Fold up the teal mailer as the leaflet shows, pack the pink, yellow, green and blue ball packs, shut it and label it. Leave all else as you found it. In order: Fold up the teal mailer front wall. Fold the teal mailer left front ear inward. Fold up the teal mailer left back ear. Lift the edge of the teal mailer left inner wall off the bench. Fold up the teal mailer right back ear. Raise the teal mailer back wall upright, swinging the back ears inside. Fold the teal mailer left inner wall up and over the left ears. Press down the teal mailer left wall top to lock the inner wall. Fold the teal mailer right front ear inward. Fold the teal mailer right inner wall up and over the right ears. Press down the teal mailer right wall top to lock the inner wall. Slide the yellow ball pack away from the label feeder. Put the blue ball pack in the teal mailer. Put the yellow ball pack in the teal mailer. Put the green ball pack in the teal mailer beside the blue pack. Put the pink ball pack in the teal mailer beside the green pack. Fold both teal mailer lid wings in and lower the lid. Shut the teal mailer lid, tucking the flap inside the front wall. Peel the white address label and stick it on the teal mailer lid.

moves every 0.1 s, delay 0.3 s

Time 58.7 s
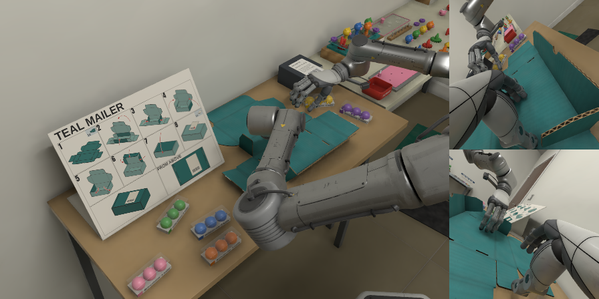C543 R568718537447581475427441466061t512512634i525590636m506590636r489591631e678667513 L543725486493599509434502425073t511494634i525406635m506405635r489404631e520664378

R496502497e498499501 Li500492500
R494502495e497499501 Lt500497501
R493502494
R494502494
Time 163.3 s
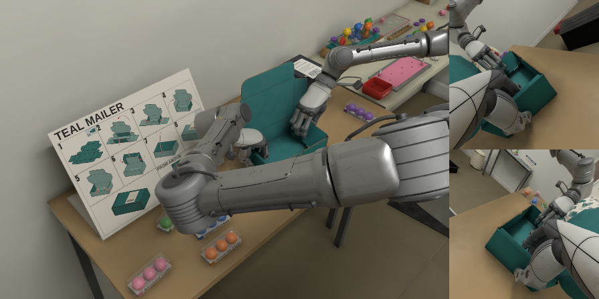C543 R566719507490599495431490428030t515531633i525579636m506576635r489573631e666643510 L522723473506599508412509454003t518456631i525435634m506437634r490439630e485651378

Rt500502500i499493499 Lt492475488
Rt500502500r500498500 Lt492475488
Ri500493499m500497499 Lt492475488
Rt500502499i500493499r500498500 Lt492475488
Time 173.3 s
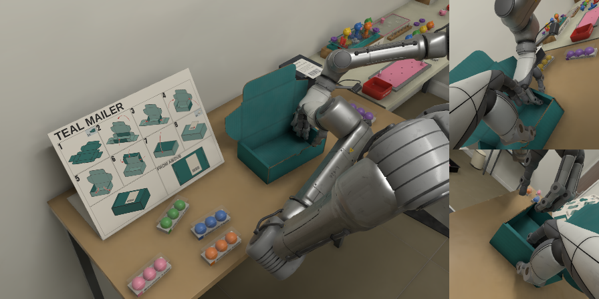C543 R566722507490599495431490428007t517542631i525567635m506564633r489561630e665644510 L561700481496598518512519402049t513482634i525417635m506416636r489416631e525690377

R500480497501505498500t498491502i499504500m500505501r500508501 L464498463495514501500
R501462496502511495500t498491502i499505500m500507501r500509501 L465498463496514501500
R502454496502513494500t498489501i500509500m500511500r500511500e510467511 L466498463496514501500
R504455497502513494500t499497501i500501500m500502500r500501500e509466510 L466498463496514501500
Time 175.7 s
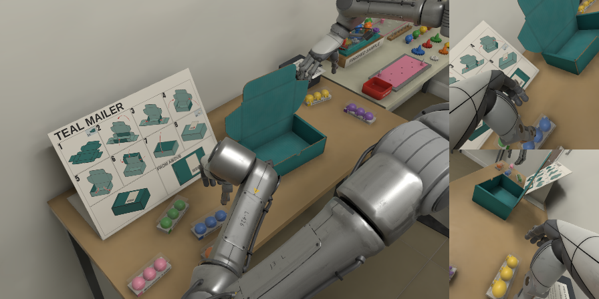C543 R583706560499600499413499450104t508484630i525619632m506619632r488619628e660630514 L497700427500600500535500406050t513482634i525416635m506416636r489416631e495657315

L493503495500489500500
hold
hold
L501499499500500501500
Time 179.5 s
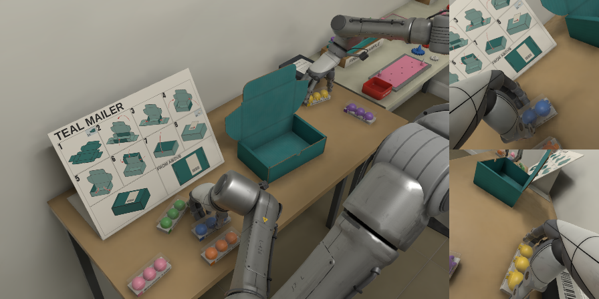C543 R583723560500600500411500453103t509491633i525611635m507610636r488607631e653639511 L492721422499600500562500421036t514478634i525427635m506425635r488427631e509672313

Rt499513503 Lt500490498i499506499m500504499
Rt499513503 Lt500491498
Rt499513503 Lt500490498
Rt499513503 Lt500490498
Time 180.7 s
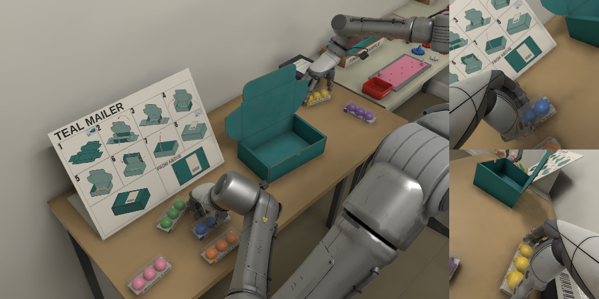C543 R584722559500600500411500453103t509491633i525612635m507610636r489607632e656638511 L492720422499600500562500421032t515474634i524426635m506427635r488427631e509672313

R506503491t498512503 L500456500t500490498e478481507
R501503498t499507502i499496501m500499500r500499500 L500466500t500490498e482484507
Rt498482492i499497501m500501500r499500500 L500484500t500490498
Rt497484493i499495502m500499500r500499500 Lt500490498
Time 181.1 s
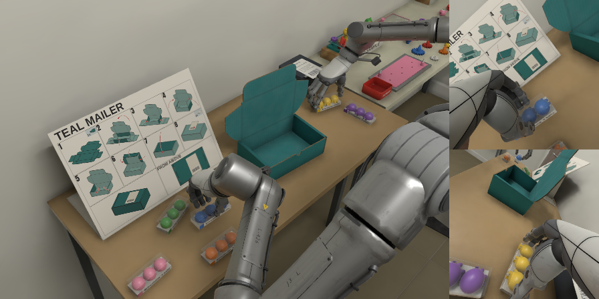C543 R591722549500600501411500454104t509490633i525612635m507610636r489608631e673637512 L492706422499600500562501421032t515474634i524426635m506427635r488427631e504667314

R501499499t497489495i500495502 Lt500490498
R501499499t499500500i500503498m500505497r500510498 Lt500490498
Rt500497498i500510496m500508497r500511497 Lt500490498
Rt500501499 Lt500490498
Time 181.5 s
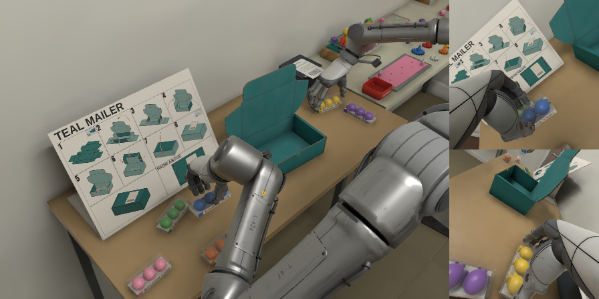C543 R591723549500600500411500453104t507478628i525609636m507610636r488607631e673638511 L492697423499600500562500421032t515474634i524426635m506427635r488427631e499663315

Rt501505501 Lt500490498
Rt501508503 Lt500490498
Rt501506502 Lt500490498i500504499
Rt499500500 Lt500490498
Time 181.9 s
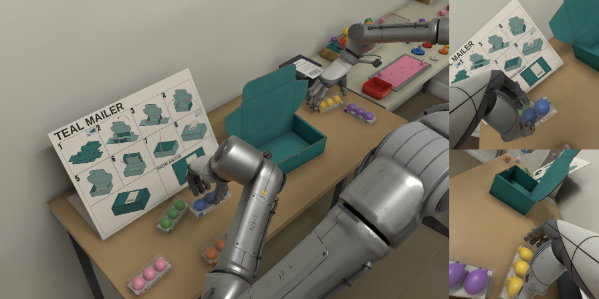C543 R591723549500600500411500453104t507474626i525616633m507617633r488617629e673638511 L492698423499600500562500421032t515474634i524426635m506427635r488427631e499663315

Rt500502501 Lt500490498
Rt500503501 Lt500490498
R501488499t501505503i500495503m500497502r500498502 L503499501500504500500t500490498
R501468499t501507503i500492503m500493502r500494503e508481506 L508498504500512500500t500490498
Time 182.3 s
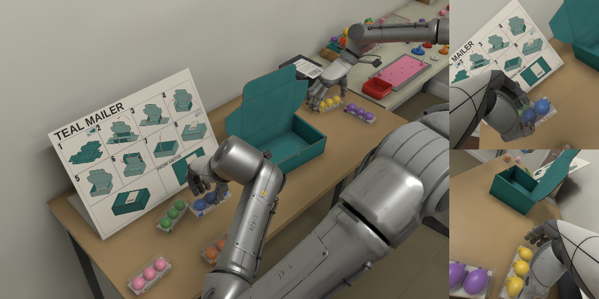C543 R591723549500600500411500453104t508482629i525617632m507617633r489618628e673638511 L492698423499600500562500421032t515474634i525426635m506427635r488427631e499663315

R501457499500502500500t501509503i500489502m500490502r500491502 L512497506500517500500t500490498
R500460499500504500500t502510502i500490501m500490501r500490501 L513497507500517500500t500490498
R500473499500508500500t501509501i500491500m500490500r500490500 L512497507500517500500t500490498
R501488500500514500500i500491500m500490500r500490500 L512497507500518500500t500490498
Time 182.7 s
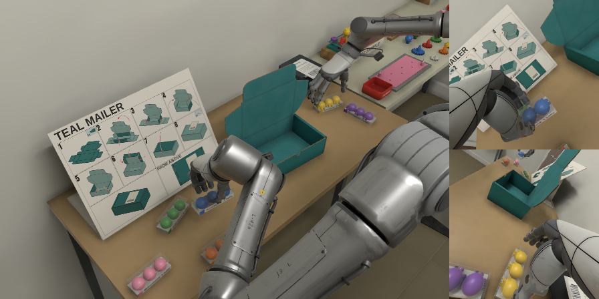C543 R591714549500600501411500454104t509489632i525611635m507612635r489614631e675634513 L494697424499600500552500414032t515474634i525426635m506427635r488427631e498661315

R500496499499517500500t501503500i500491500m500490500r500489500 L512498508500518499500t500490498
R500499499499518500500t501505500i500490500m500490500r500489500 L512497508500517499500t500490498
R501499499500518500500t501508500i500490500m500489500r500489500e509491500 L512497507500517500500t499490498
R501499498501518501500t502510500i500495500m500490500r500494500 L512497507501518500500t499490498
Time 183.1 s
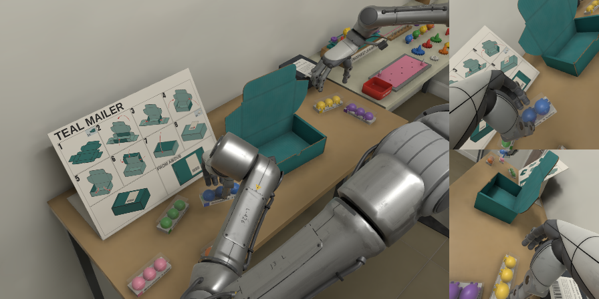C543 R591705549500600501405500469083t510499634i524598635m507599635r489600631e682626514 L500697427499600499527500404032t515474634i525426635m506427635r488427631e493656316

R500498499501518501500t502510500i500495500m500495500r500495500 L512498507501518499500t499490498
R500498499500518500500t502510500i500496500m500497500r500496500 L512498507500517499500t499490498
R500498499500518500500t500502500i500497500 L512497507500517500500t499490498
R500499499500517501500t500505500i500495500m500497500 L512497507500517500500t499490498
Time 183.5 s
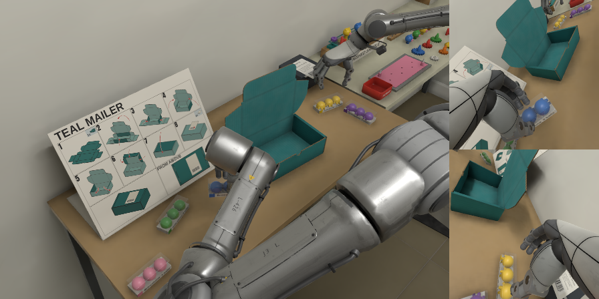C543 R591704549500600500400500496062t512509634i524588635m507586635r489588631e687622513 L505696431499600500500500400032t515474634i525426635m506427635r488427631e489650319

R500499499500517501500t500501500i500499500m500499500 L512497507500517499500t499490498
R500499499500518501500t500502500 L512497508500518499500t499490498
R500498499500518500500t500502500m500501500 L512497509500518500500t499490498
R500499499500518500500 L512497510500517500500t499490498
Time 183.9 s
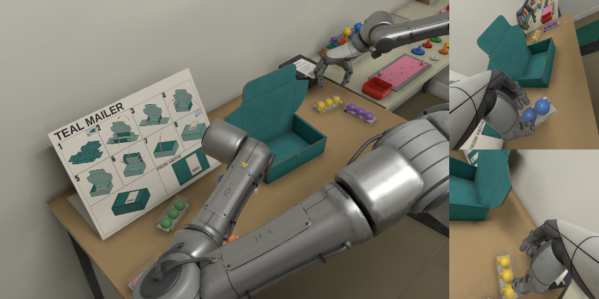C543 R591704549500600500403500523050t513516634i524582635m507583635r489585631e691623512 L510695435499600500474499403032t515474634i525426635m506427635r488427631e484645324

R500499499501518501500 L511499519500516499500t499490498
R500499499501518500500 L510501534500516499500t499490498
R500499500500518500500 L510501544500515500500t499490498
R500499501500518501500e496512497 L509501547500515500500t499490498
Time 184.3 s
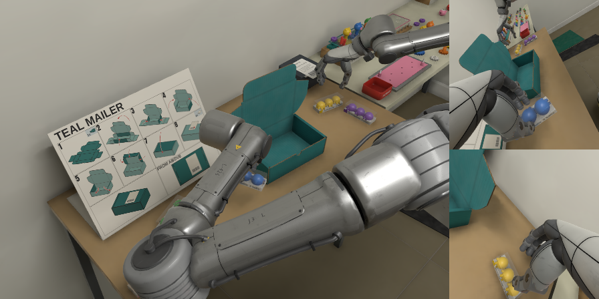C543 R590704549500600500413500549049t513518634i524583635m507583635r489585631e694629510 L515695439499600500449499414032t515474634i525426635m506427635r488427631e480641332

R501498500500518500500 L509501546500515500500t499490498
R501498499500518500500 L510500545500515500500t499490498
R500499498500518500500 L514501542501513500500t499490498
R500498499501518500500 L522503537501508500500t499490498
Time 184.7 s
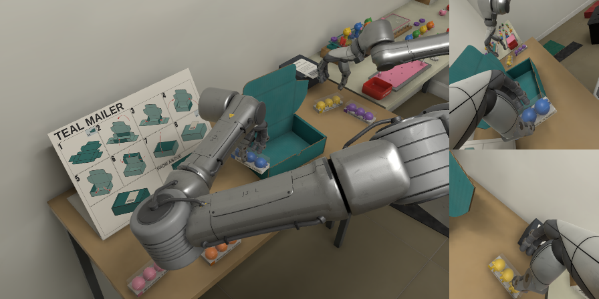C543 R590703550499600500430500571049t513518634i524583635m507584635r489585631e694636508 L519696459499600499430499429032t515474634i525426635m506427635r488427631e478644355

R500498499501513500500 L530506532500504501500t499490498
R500499499500506499500 L535507529t499490498
L530505520501500500500t499490498
L515501508t499490498
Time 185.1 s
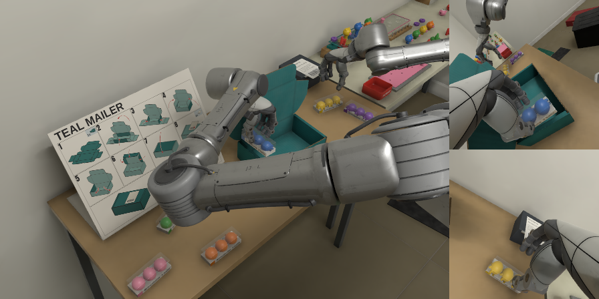C543 R590703550499600500451499587049t513518634i524583635m507584635r489585631e690641506 L527698477500600499419499441032t515474634i525426635m506427635r488427631e482646378

Lt499490498
Lt499490498
R500499498 Lt499490498
Lt499490498
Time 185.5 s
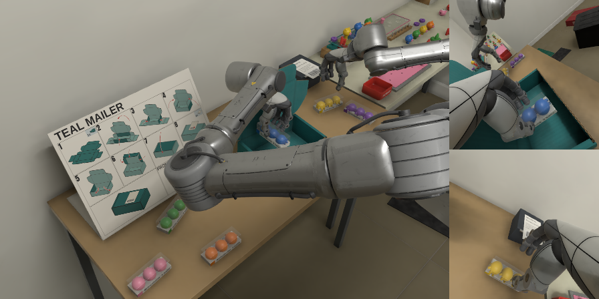C543 R590703550500600500454500589049t513518634i524583635m507584635r489585631e689642506 L536699485499600499419499442032t515474634i525426635m506427635r488427631e488649389

Lt499490498
L499499499t499490498
R500499499 Lt499490498
Lt499490498
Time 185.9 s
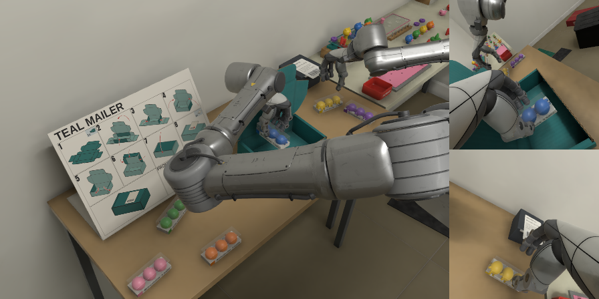C543 R590703550500600500454500589049t513518634i524583635m507584635r489585631e689642506 L536699484499600499419499442032t515474634i525426635m506427635r488427631e488650389

Lt499490498
Lt499490498
R500501499 L500502499t499490498
R501511499 L500516499t499490498
R502521499500499500500 L500530499t499490498
R502526500500498500500 L499537499t499490498
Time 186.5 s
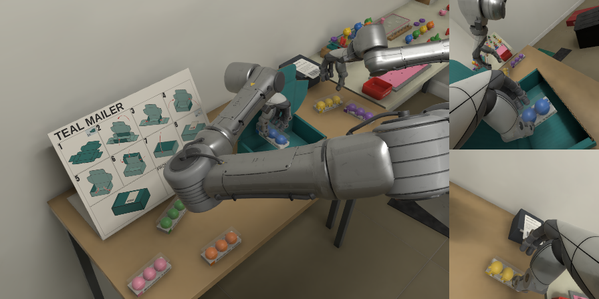C543 R590703550500600500454500589049t513518634i524583635m507584635r489585631e689642506 L536699484499600500419499442032t515474634i525426635m506427635r488427631e488650389

R502525500e496511496 L499536499t499490498i500504500
R502520499 L499525499t499490498
R501514499 L500513498t499490498
R500512498 L500508498t499490498
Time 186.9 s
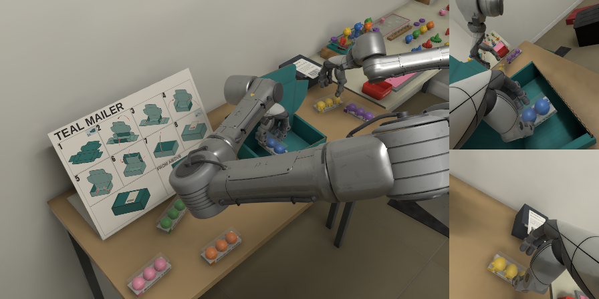C543 R591711550500600500452500588049t513518634i524583635m507584635r489585631e689647505 L536711484500600499419499442032t515474634i525426635m506427635r488427631e491655388

R500511498 L500507499t499490498
R500506499 L500504499t499490498
Lt499490498
L501500499500501500500t499489498
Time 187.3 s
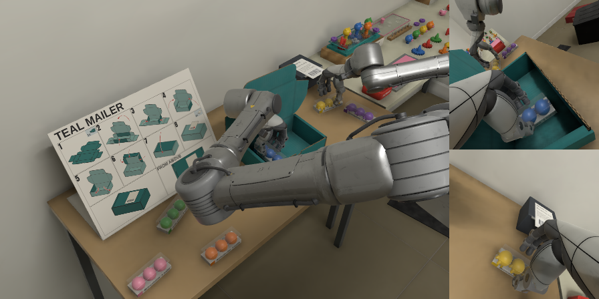C543 R591719550500600500452500588049t513518634i524583635m507584635r489585631e688650503 L535719484499600499419499442032t515474634i525426635m506426635r488427631e493658388

Rt500502500i500498500m500499500r500499500 Lt499492498i500503499m500502499r500502500
Rt501505500i500495500m500495500r500495500 Lt500497500i500501500m500501500r500501500
Lt500501500i500499500m500499500r500499500
Rt501504500i500495500m500495500r500495500
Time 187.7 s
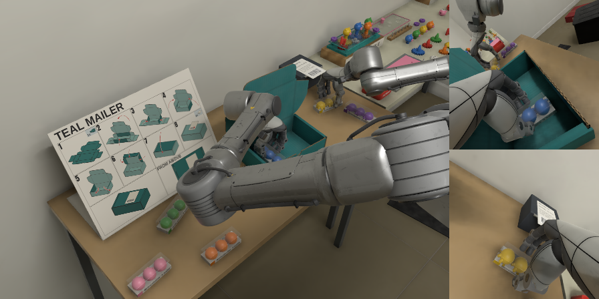C543 R591721550500600500452500588049t513518634i524583635m507584635r489585631e687651503 L535720484499600500418499442032t515474634i525426635m506427635r488428631e493659388

Rt501504500i500495500m500495500r500495500 Li500499500m500499500r500498500
Ri500495500m500495500r500495500 Lt500501500i500499500m500498500
Rt501504500i500495500m500495500r500496500 L500499499t500502500i500497500m500497500r500497500
Rt500499500i500499500m500498500r500496500 Li500498500m500498500r500498500
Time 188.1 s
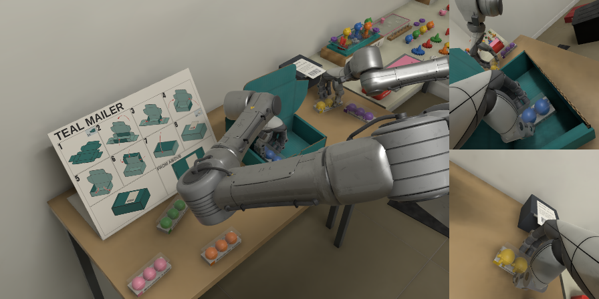C543 R591721550500600500452500588039t514523634i524578635m506578635r489580631e687651503 L535720484499600499418499442035t514476634i525425635m506426635r488427631e493659388

Rt500504499i500498499m500500499r500494500 Lt500501500i500497500m500498500r500497500
Rt501509498i500497499m500499499 Lt500499500i500499500r500497500
Rt501513497i500494498m500498499r500499500 Lt500499500
Rt501512498r500499500 Lm500499500
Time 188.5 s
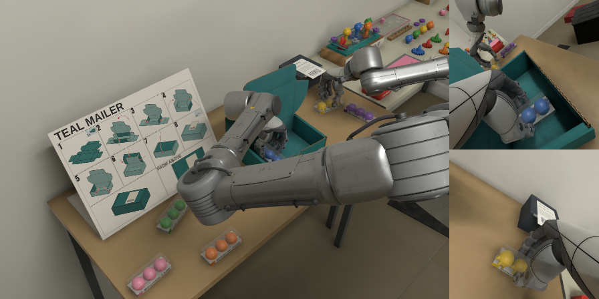C543 R591721550500600500452500588034t514524634i525573636m506574636r489574631e687651503 L535721484499600499418499442039t514478634i525423635m506423635r488424631e493659388

Rt501511498m500497500r500498499 L500497499
Rt501511498i499494499 L500487499
Rt501511498 L500476499
Rt501511498m500498499r500498500 L501467499
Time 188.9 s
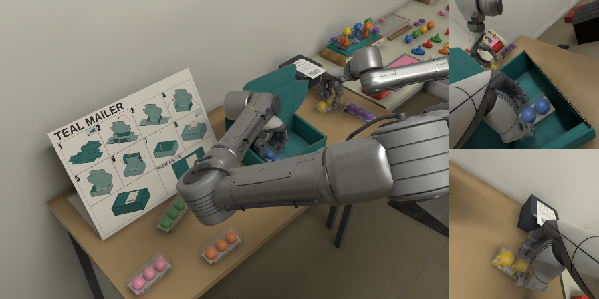C543 R591721550500600500452500588031t514526634i525573635m507574635r489573632e687651503 L535720484499600499418499442039t514477634i525422635m506422635r488421631e493659388

Rt501511498 L500463498t500502500i500498500m500498500r500498500
Rt501511498 L496466494500498500500t499505500i500495500m500495500r500495500
R500498499t501511498 L490473489500496500500
R500491499t500511498 L481482481500493500500
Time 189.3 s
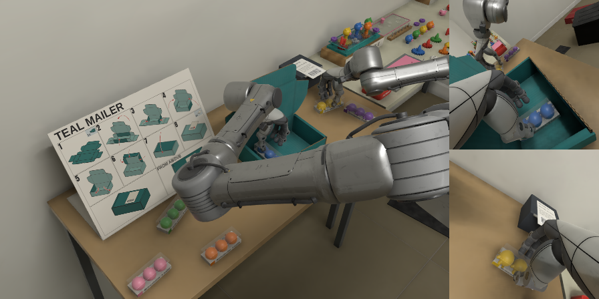C543 R591721550500600500452500588031t514526634i524573635m507573635r489573631e687651503 L535711485499600500418499442039t514477634i525422635m506421635r488421631e491655388

R500482499t500511498r500497499 L474491475500490500500
R500470498t500511498 L472494472500489500500
R500460498t500511498e504477510 L472494472500489500500
R501455499t500511498r500498499 L472494472500489500500
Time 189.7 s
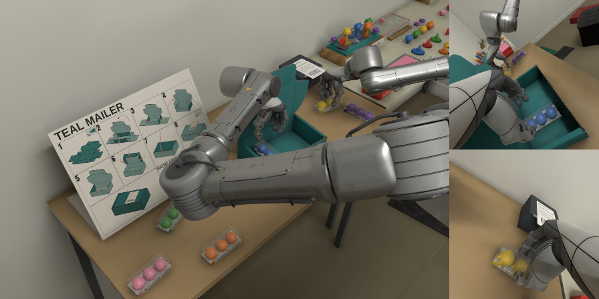C543 R591720550500600500452500588031t514526634i524573635m507573635r489573632e688651503 L531699480499600500422499437049t513481634i525417636m506417635r488416631e485650382

R501459499t500511498 L472495473500489500500
R500475499t500511498 L472495473500489500500
R500491500t500511498r500499500 L473495473499489500500
Rt500511498 L474495475500488500500
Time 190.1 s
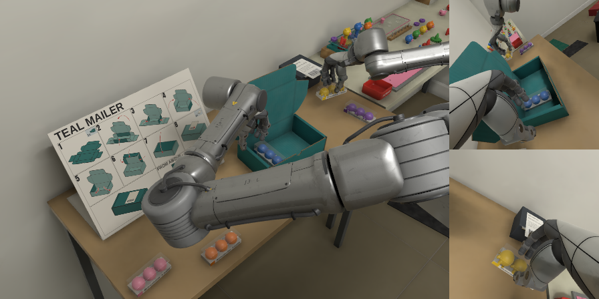C543 R591704550500600500452500588031t514525634i524573635m507573635r489573631e690642506 L518697468499600500434499425049t513482634i525417636m506416635r488416631e480647366

Rt500511498 L477496478500488500500
Rt500511498r500498499 L482499484500487500500
Rt500511498 L487501489500486500500
Rt500511498 L490502491500486500500
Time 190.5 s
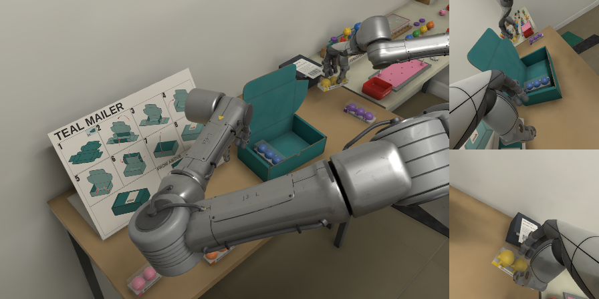C543 R591698550500600500452500588031t514526634i524573635m507573635r489573631e691639508 L506695457499600500449500414049t513482634i525417635m506416635r488416631e478643350

Rt500511498r500499500 L490502492500486501500
Rt500511498 L490502492500486501500
Rt500511498 L490502492500486500500
Rt500511498r500498499 L489502491500486500500
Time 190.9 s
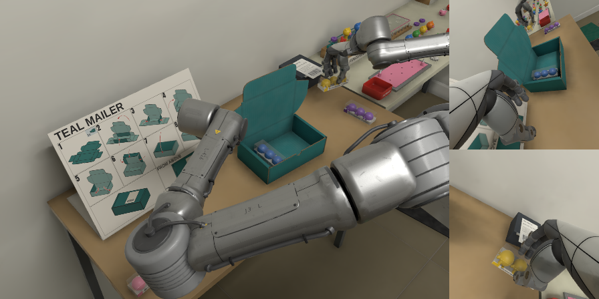C543 R591698550500600500452500588031t514526634i524573635m507573635r489573631e691639508 L499695451500600500468500405049t513482634i525417635m506416635r488416631e479643341

Rt500511498m500497499 L489503491500485501500
Rt500511498 L490502492500485501500
Rt500511498r500499500 L490502492500486500500
Rt500511498 L490502492500486500500
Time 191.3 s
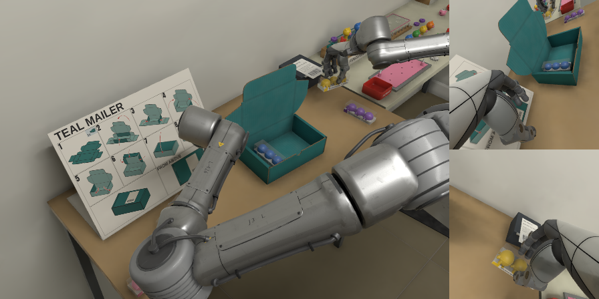C543 R591698550500600500452500588031t514526634i524573635m507574635r489573631e691639508 L494696448500600500489500401049t513482634i525417635m506416635r488416631e481646335

Rt500511498 L490502492500486501500
Rt500511498 L490502491500486501500
Rt500511498 L489502492500486500500
Rt500511498 L490503492500486500500
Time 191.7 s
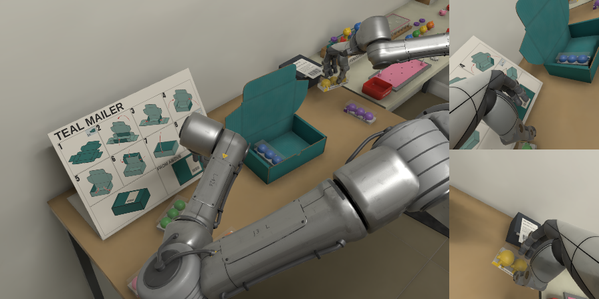C543 R591698550500600500452500588031t514526634i524573635m507573635r489573631e691639508 L489698445500600500512500401049t513482634i525417635m506416635r488416631e484650331

Rt500511498 L490502492500485501500
Rt500511498 L489502491500485501500
Rt500511497 L489502491500486500500
Rt500511497 L490502492500486500500
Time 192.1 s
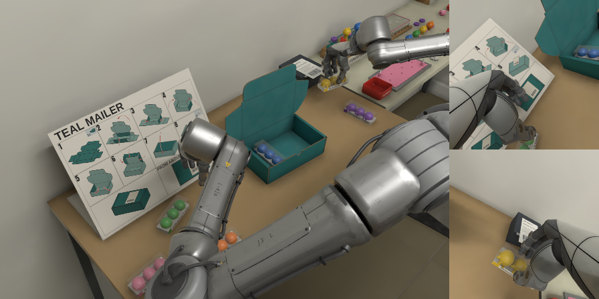C543 R591698550500600500452500588031t514526634i524573635m507573635r489574631e691639508 L484699441500600500533500406049t513482634i525417635m506416635r488416631e487654329

Rt500511498 L490502492500486501500
Rt499511498 L489502491500486501500
Rt499511498 L489502491500486501500
Rt499511498 L489502492500485501500
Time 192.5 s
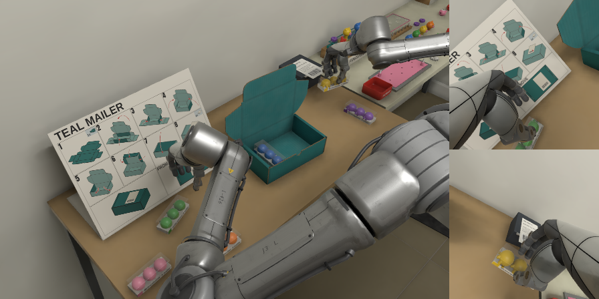C543 R591698550500600500452500588031t515526634i524573635m507573635r489574631e691639508 L478700437500600500555500417049t513482634i525417635m506416635r488416631e491659327

Rt499511498 L490502492500485500500
Rt499511498 L490502492500486500500
Rt499511497i500495499 L489502492499486501500e502505505
Rt499511497 L489502491499486501500
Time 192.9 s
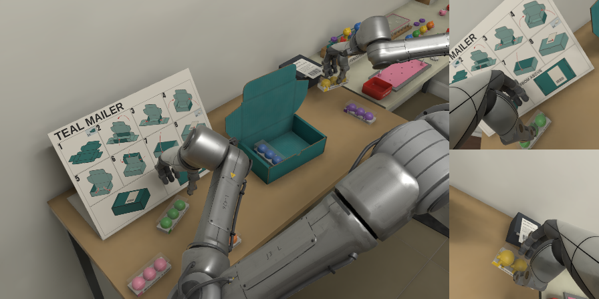C543 R591698550500600500452500588031t514526634i524573635m507573635r489573631e691639508 L473702434499600500573501431049t513482634i525417635m506416635r488416631e494663328

Rt499511498 L490501492500487500500
Rt499510498 L494500495500492500500
Rt499510498
Rt499511498
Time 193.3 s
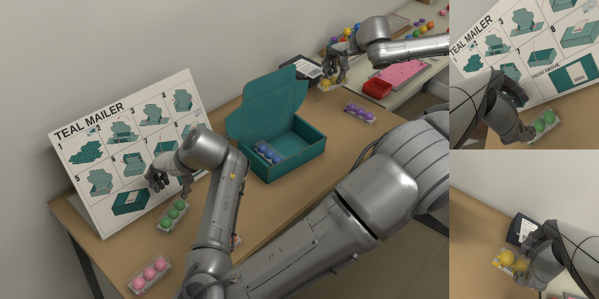C543 R591698550500600500452500588031t515526634i525573635m507573635r489574631e691639508 L468703431499600500584500446049t513482634i525417635m506416635r488416631e495665329

Rt499511498
Rt499511498
Rt499511498
Rt499511498
R501498499t499511498
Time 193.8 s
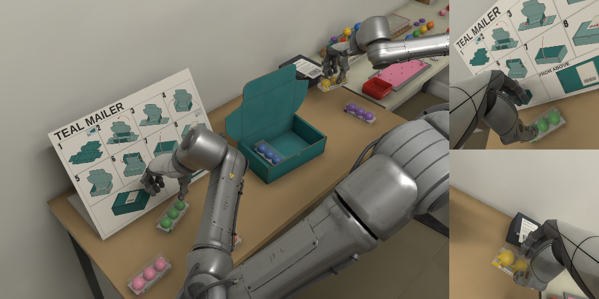C543 R591698550500600500452500588031t514526634i525573635m507573635r489574631e691639508 L467703430499600500588500452049t513482634i525417635m506416635r488416631e495666329

Rt499511498
Rt499511498
Rt499511497
Rt499511497
R501499496500496500500t499510498
R501498491500488500500t499510498i499494499
